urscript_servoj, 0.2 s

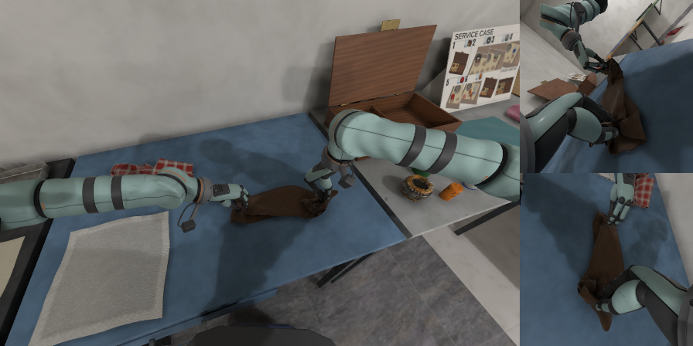R joints 80 57 -65 108 112 -96 36, 474 -148 852, -23 -41 -88, 44 77 -47, 0, tips 12 32 106, 18 41 105, 4 41 106. L joints 69 64 -77 115 77 -21 6, 471 68 801, 11 -29 -95, -35 89 -31, 1, tips 13 -31 105, 18 -45 105, 3 -44 106. Torso joints 174. Base. Head 2 38. Camera 191 3 1284, 64 3 -77, 3 -100 -1
servoj([1.3994, 0.9984, -1.1341, 1.8865, 1.9476, -1.6783, 0.6319]) # right
rq_move(255) # right
set_thumb([0.012, 0.032, 0.106]) # right
set_index([0.018, 0.041, 0.105]) # right
set_middle([0.004, 0.041, 0.106]) # right
servoj([1.2061, 1.1198, -1.3407, 2.0101, 1.3367, -0.3699, 0.0966]) # left
rq_move(251) # left
set_thumb([0.013, -0.031, 0.105]) # left
set_index([0.018, -0.045, 0.105]) # left
set_middle([0.003, -0.044, 0.106]) # left
set_torso([0.174])
set_base([0.000, 0.000, 0.0000])
set_head([0.0357, 0.6629])

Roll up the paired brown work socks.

servoj([1.5143, 0.8790, -1.2413, 1.7505, 2.0611, -1.8222, 0.6900]) # right
rq_move(254) # right
set_thumb([0.014, 0.054, 0.097]) # right
set_index([0.016, 0.028, 0.098]) # right
set_middle([0.004, 0.033, 0.102]) # right
servoj([1.2057, 1.1201, -1.3408, 2.0103, 1.3369, -0.3687, 0.0955]) # left
rq_move(255) # left
set_thumb([0.015, -0.052, 0.096]) # left
set_index([0.017, -0.032, 0.100]) # left
set_middle([0.003, -0.036, 0.102]) # left
set_base([0.000, 0.000, -0.0001])
set_head([0.0345, 0.6613])
